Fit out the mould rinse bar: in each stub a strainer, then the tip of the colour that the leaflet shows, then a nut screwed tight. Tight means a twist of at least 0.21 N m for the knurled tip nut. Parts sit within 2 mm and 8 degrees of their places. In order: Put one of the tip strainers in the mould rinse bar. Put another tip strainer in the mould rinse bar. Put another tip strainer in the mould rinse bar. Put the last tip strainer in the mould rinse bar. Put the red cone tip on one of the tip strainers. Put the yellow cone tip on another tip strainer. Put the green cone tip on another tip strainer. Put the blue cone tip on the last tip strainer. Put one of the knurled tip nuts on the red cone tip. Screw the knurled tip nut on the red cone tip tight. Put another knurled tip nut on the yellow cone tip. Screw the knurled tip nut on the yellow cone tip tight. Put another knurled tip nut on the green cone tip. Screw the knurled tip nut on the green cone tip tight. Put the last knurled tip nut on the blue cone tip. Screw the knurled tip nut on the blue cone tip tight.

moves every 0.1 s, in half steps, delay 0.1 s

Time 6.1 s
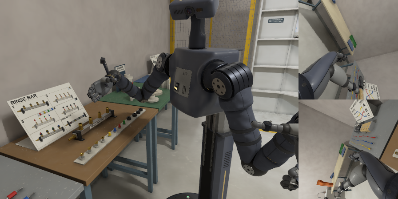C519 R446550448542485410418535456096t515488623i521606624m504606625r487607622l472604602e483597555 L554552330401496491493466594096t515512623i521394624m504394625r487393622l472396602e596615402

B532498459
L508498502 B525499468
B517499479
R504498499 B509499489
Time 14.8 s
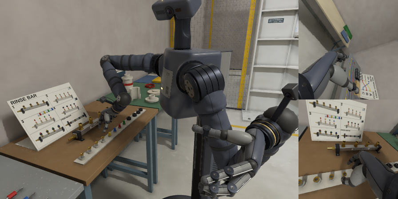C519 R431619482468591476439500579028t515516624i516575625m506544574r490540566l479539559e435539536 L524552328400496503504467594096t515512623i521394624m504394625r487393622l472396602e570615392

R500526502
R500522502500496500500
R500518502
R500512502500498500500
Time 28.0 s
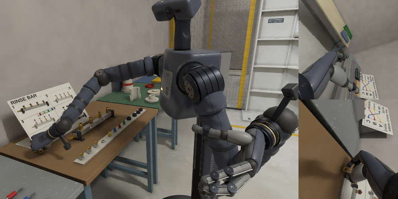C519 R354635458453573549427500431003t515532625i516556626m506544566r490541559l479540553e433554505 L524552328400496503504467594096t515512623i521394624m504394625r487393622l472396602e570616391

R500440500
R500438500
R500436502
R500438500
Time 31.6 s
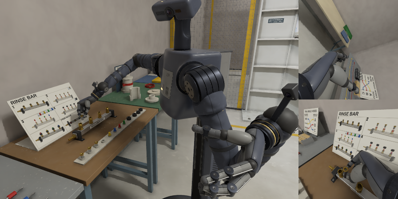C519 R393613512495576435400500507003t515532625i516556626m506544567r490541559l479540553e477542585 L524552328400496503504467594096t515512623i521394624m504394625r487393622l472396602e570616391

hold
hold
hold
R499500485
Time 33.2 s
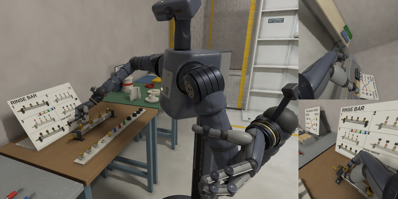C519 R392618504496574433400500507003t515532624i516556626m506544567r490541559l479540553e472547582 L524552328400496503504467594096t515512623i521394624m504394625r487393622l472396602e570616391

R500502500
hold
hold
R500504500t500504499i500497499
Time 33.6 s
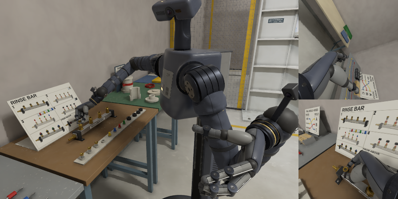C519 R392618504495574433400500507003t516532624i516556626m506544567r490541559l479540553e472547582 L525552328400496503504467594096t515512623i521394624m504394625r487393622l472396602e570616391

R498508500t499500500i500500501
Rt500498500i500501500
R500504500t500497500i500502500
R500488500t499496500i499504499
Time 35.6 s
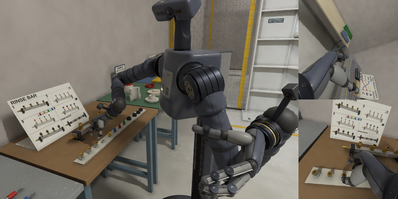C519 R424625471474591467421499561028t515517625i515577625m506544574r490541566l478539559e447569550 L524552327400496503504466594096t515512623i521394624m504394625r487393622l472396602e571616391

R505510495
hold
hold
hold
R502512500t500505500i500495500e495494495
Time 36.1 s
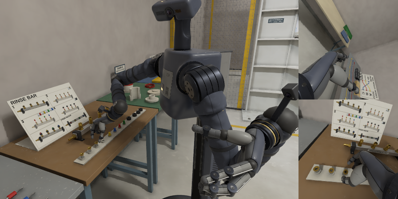C519 R425627470474591467421500561028t515517625i515577625m506544574r490541566l478539559e446569547 L524552328400496503504467594096t515512623i521394624m504394625r487393622l472396602e570616391

R502524498e488488489
R500530498t500505500i500495500e485486484
R500528498t500505500i500495500e487488485
R500522500t500505500i500495500e491490488
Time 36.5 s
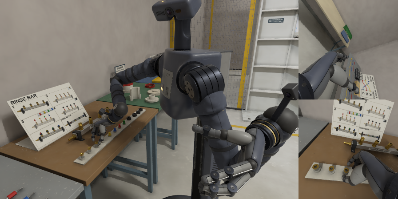C519 R425631470474591467421500561021t515522625i515572626m506544574r490541566l478539559e444568545 L525552328400496503504467594096t515512623i521394624m504394625r487393622l472396602e570616391

R502512500t500505500i500494500e494494492
R502506502t500505500i500494500
Rt500505500i500494500
R500500500t499505500i500494500
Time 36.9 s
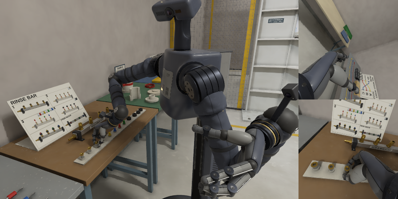C519 R425634470474591467421500561012t515528625i515565626m506544574r490541566l478539559e443566544 L525552328400496503504466594096t515512623i521394624m504394625r487393622l472396602e571616391

Rt499505500i500494500
Rt500505500i501494500
Rt500506500i501494500
Rt501504499i501495499
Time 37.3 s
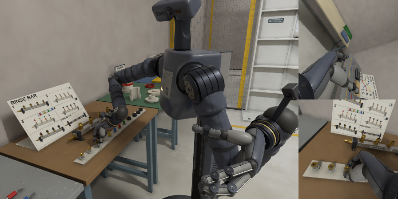C519 R425634470474591467421500561003t515533625i516559626m506544574r490541566l478539559e443566544 L524552328400496503504467594096t515512623i521394624m504394625r487393622l472396602e571616391

R500498500t501507497i501491496m500500498r500500498l501500499
R500484500t501512496i502487495m500500497r500500497l501500497
R500464500t501512496m500500497
R500438502m500500497r499500497l501500497
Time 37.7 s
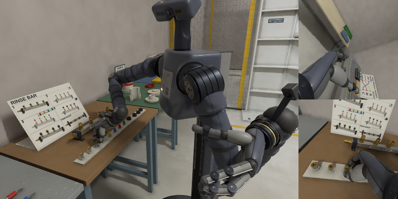C519 R425633470475591467421500561002t515534625i516558626m506544572r491541565l479539558e443566544 L524552328400496503504467594096t515512623i521394624m504394625r487393622l472396602e571616391

R498422508500502500500m500500497r499500497
R488426536500506500500m500500497r500500497l500500498
R476442570500512500500
R468462593500518500500m500500497r500501497l500500498
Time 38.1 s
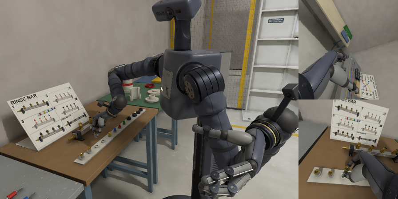C519 R424619473474591468422500562001t515534624i516558626m506544568r490540561l479539555e443558549 L525552327400496503504466594096t515512623i521394624m504394625r487393622l472396602e571616391

R469478602500520500500
R467488601500522500500m500500497r500501497l500501498
R465490601500522500500
R466492603500522500500m500501497r500501498l500501499
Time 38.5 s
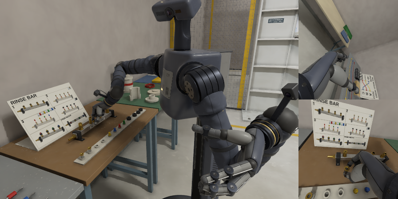C519 R417613494470591472431500573001t515535624i516558626m506544565r490541558l479540553e453551566 L525552328400496503505467594096t515512623i521394624m504394625r487393622l472396602e571616391

R466494603500520500500e561472557
R467498599502516500500e558474550
R468500593502510500500r499501499l500501499e558480542
R478504571500506500500
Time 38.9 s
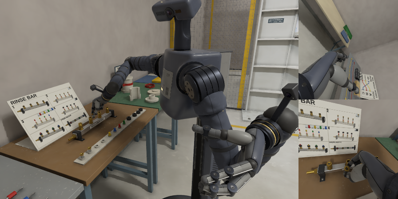C519 R410612515466591476442500582002t515535624i516558626m507545563r490542556l478541552e466546578 L525552328400496503505467594096t515512623i521394624m504394625r487393622l472396602e571616391

R485504548
R492504525
R496500509
R498500502
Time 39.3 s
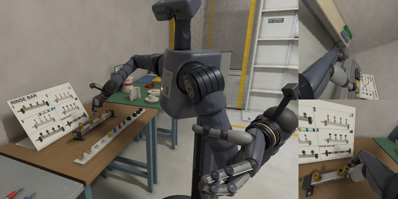C519 R406612527466591477445500583002t515535624i516558626m507545563r490543556l478542551e474544583 L525552328400496503505467594096t515512623i521394624m504394625r487393622l472396602e570616391

hold
hold
hold
hold
R493500494
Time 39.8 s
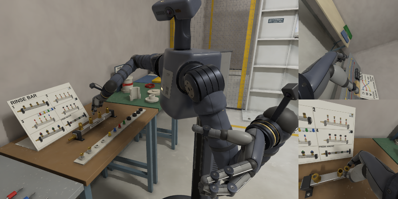C519 R406612527465591477445500583002t515535624i516558626m507545563r490543556l478542551e474544583 L524552328400496503504467594096t515512623i521394624m504394625r487393622l472396602e570616391

R486502489498500500500
R482504488
R482504488496500499500
R488508491
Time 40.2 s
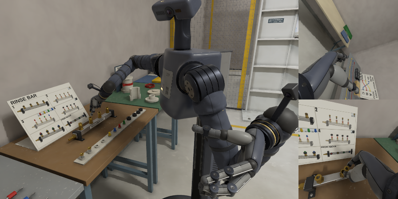C519 R403613525466591476445501583002t515535624i516558626m507545563r490543556l478542551e471544582 L524552328400496503504467594096t515512623i521394624m504394625r487393622l472396602e570616391

R493510496
R498512500
R500512500
R500514500
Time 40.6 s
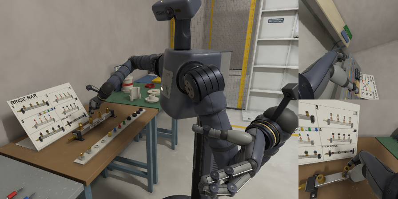C519 R402615524466591475445502583002t515535624i516558626m507545563r490543556l478542551e470545581 L524552328400496503504467594096t515512623i521394624m504394625r487393622l472396602e570616391

R500514500
R500512500
R500508500
hold
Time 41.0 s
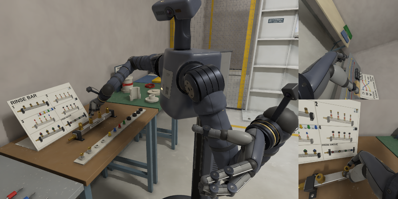C519 R402618524466591475444502583002t515534624i516558626m507545563r490543556l478542551e469546580 L524552328400496503504467594096t515512623i521394624m504394625r487393622l472396602e570616391

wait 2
R500506500t501509497i501491497
R502508500t500503499i500497499
R502510500t500499500i500501500
R502506500t500498500i500503500
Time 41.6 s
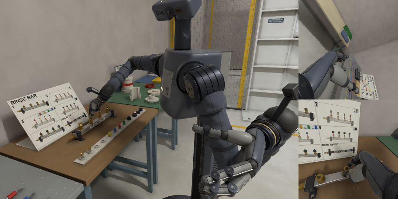C519 R402618524465590475444502583003t515533624i516557626m507545563r490543556l478542551e469546580 L525552328400496503505467594096t515512623i521394624m504394625r487393622l472396602e570616391

R500490500t500498500i499504500
R501472494500498498500t500497500i499505500
R508460465500492500500t500490500i499512500m500499505r500498504l501499504
R520462431500486502500t501486500i500515500m500499504r500499504l500499503
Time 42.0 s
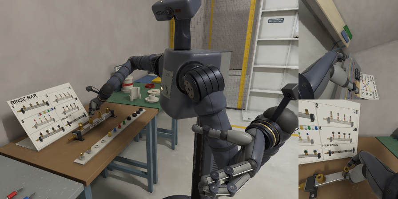C519 R402616524466591475444502583008t515531625i515561626m507545562r490543556l478542551e469546581 L524552328400496503504467594096t515512623i521394624m504394625r487393622l472396602e570616391

R525482407500482500500m500499507r500498507l501498506e453504465
R526502397502480500500t500495500i500506500m500500506l500500503e440508456
R526514393502478500500i500502500m500500506r500500504l500500503
R528518394500476500500r500500502l500500502
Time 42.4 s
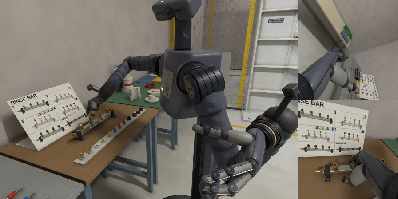C519 R407611506469591472434501575027t515518625i515576626m507544570r490540563l478540557e461546574 L525552328400496503504467594096t515512623i521394624m504394625r487393622l472396602e570616391

R528518396500478502500i500499500m500500502r500500502
R530518396500478502500
R528520394500476500500l501500501
R526526395500478500500r500500501e453526419
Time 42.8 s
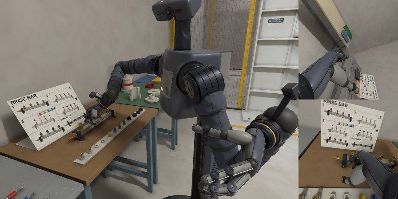C519 R413615483473590467423500563028t515517625i515576626m507544574r490540565l478540559e448552560 L525552328400496503504467594096t515512623i521394624m504394625r487393622l472396602e570616391

R524536403500484500500l501499501
R524542415500490500500
R520540439500494500500
R510532463
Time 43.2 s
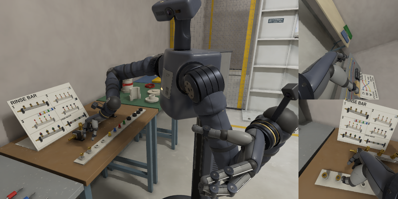C519 R418622462478591464416500553027t515517625i515576626m507544574r490540566l479539560e440559543 L524552328400496503504466594096t515512623i521394624m504394625r487393622l472396602e571616391

R506520483
R501508494
hold
R500500500
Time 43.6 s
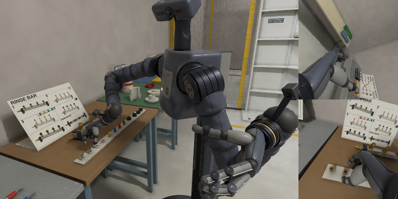C519 R420627457478591464415500553027t515517625i515576626m507544574r490540566l479539560e439563537 L524552328400496503504467594096t515512623i521394624m504394625r487393622l472396602e571616391

hold
hold
R500512500t500506500i500494500
R500522500
R500528502t500506500i500494500
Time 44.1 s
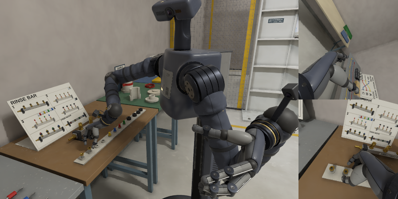C519 R420629457478591464415500553023t515520625i515573626m507544574r490540566l479539560e439564537 L525552328400496503504467594096t515512623i521394624m504394625r487393622l472396602e571616391

R500528502t500505500i500494500
R500522500t500505500i500494500
R500514500t500505500i500494500
Rt500506500i500494500
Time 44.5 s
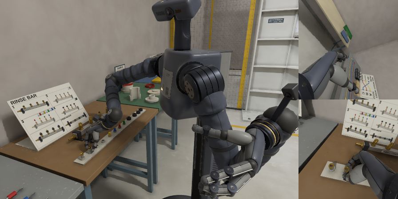C519 R420634457478591464415500553013t515527625i515565626m507544574r490540566l479539560e440566536 L524552328400496503504467594096t515512623i521394624m504394625r487393622l472396602e571616391

Rt500505500i500494500
Rt500506500i501494500
Rt500506500i501493500
Rt500502499i501496499
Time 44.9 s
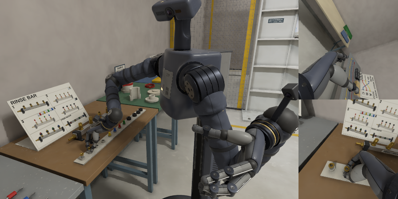C519 R420634457478591464415500553004t515533625i516559626m507544574r490540566l479539560e440567536 L524552328400496503504467594096t515512623i521394624m504394625r487393622l472396602e571616391

Rt500505498i501494498r500500499l500500499
Rt501510496i502490496m500500497r500500497l500500498
R500498500t501513496i501488496l501500497
R500484500i501489496m500500497r500500497
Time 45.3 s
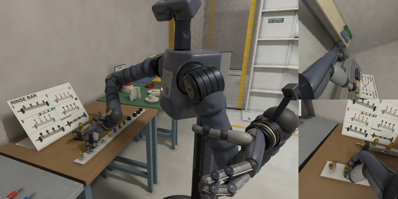C519 R420634457478591464415500553002t515534624i517557626m507544572r490540564l479539558e440567536 L524552328400496503504467594096t515512623i521394624m504394625r487393622l472396602e571616391

R500466500m500500497r500500497l501501497
R500444500m500500497r500500497
R501428506m500500497r500500497l500500498
R499428533500506500500m500500497r500501497l500500498
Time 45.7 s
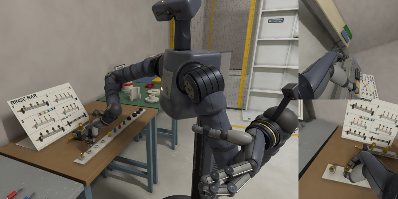C519 R420625457478591464415500553002t515534624i516557626m507544568r490540561l479540555e439563537 L524552328400496503504467594096t515512623i521394624m504394625r487393622l472396602e571616391

R497440565500512500500
R496462587500518500500m500500497r500501497l500501498
R496480600500524500500
R495490601500526500500m500500497r500501498
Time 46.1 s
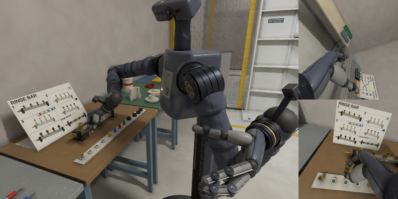C519 R419614472474591466421500561002t515534624i516557626m507544565r490541558l479540552e442556548 L525552328400496503505467594096t515512623i521394624m504394625r487393622l472396602e570616391

R495494601500526500500m500501498l500501499
R497494604500524500500
R497494604500524500500t502512497r499502499l500501499e556474570
R497496604500524500500
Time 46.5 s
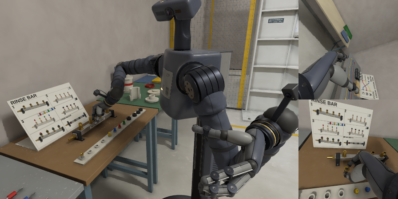C519 R418613494468590471433500574002t515534624i516557626m507545563r490542556l478541551e452553564 L524552328400496503505467594096t515512623i521394624m504394625r487393622l472396602e570616391

R495496603500524500500
R495496603502524500500
R495494601502524500500
R495496601500524500500
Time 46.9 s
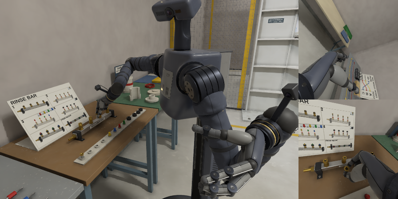C519 R417612516463590478447500585002t515534625i516557626m507545563r489543556l478542551e466548578 L524552328400496503505467594096t515512623i521394624m504394625r487393622l472396602e571616391

R495498603500524500500
R496500600500518500500
R496502591500512500500
R497504569
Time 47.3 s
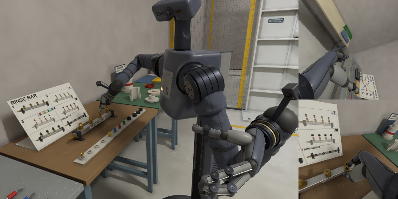C519 R416612538461590483461500592002t515534625i516557626m507545563r489543556l478542551e481543587 L524552328400496503505467594096t515512623i521394624m504394625r487393622l472396602e571616391

R498504545
R499502522
R500502510
hold
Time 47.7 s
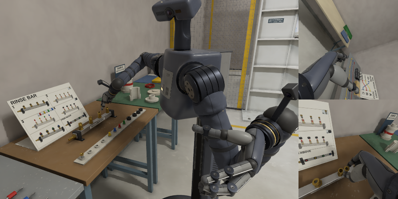C519 R415612547460590483462500592002t515534625i516557626m507545563r489543556l478542551e489541590 L525552328400496503504467594096t515512623i521394624m504394625r487393622l472396602e571616391

hold
hold
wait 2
R491500496
R483502492
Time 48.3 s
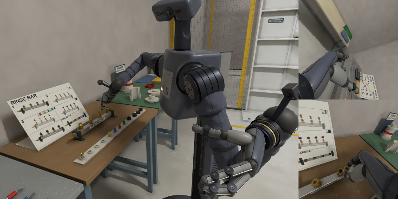C519 R415613547460590484462500592002t515534625i516557626m507545563r489543556l478542551e489541590 L524552328400496503504467594096t515512623i521394624m504394625r487393622l472396602e571616391

R479504491
R481504492
R487506495
R493508496
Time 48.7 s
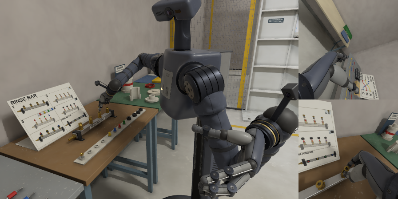C519 R411613545460590484462500592002t515534625i516557626m507545563r489543556l478542551e486542589 L524552328400496503504467594096t515512623i521394624m504394625r487393622l472396602e571616391

R496512499
R500512500
R502514500
R500514500
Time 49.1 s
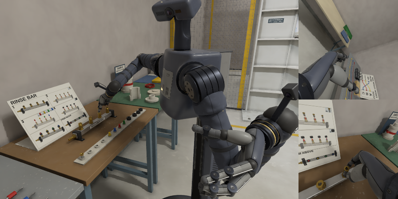C519 R410616545460590484462500592002t515534625i516557626m507545563r489543556l478542551e484543588 L524552328400496503504467594096t515512623i521394624m504394625r487393622l472396602e571616391

R500512500
R500508500
hold
R500502500
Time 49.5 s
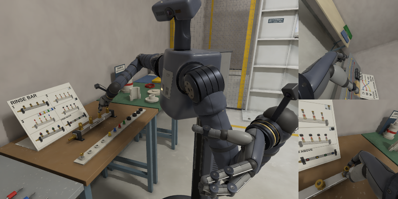C519 R410618545460590484462500592002t515534625i516557626m507545563r489543556l478542551e483543588 L524552328400496503504467594096t515512623i521394624m504394625r487393622l472396602e571616391

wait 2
R500504500t501506498i501494498
R500508500t499500500i500500501
Rt500499500i500502500
R500504500t500497500i500503500
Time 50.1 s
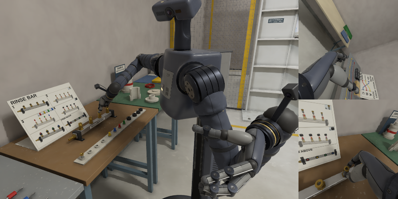C519 R410618545460590484462500592003t515533625i516558626m507545563r489543556l478542551e483543588 L525552328400496503504467594096t515512623i521394624m504394625r487393622l472396602e571616391

R500490500t500496500i500503499
R499470494t500492500i499508499m500500502r500499502l500499501
R501458467500494500500t500485499i499516499m500498506r501496504l501497503
R502458437500488500500t499488500i499514500m500499504r500499505l500499504
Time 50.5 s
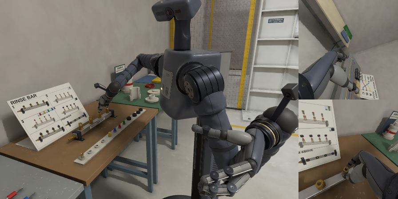C519 R410616544460590484462500592010t515528625i516563625m507545563r490543556l478541551e484543588 L524552328400496503504467594096t515512623i521394624m504394625r487393622l472396602e571616391

R504476413500480500500m499499507r500499503l501499503e453504479
R503496398500476500500t500498500i500502500m499500506r500501504l500501504
R502506394500476500500m500500505
R504512394500476500500r500501503l500500503
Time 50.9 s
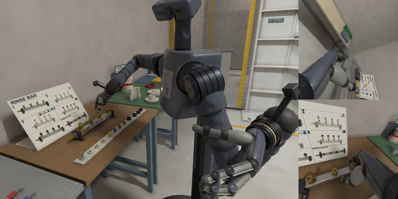C519 R411610527463590479450500587028t515517625i515576625m506543572r490541562l478540556e475544584 L525552328400496503504467594096t515512623i521394624m504394625r487393622l472396602e570616391

R504510394500476500500m500500501r500500502
R504510394498478500500
R504510394498478500500r500499501l501500501e432518437
R504510394500476500500r500499501
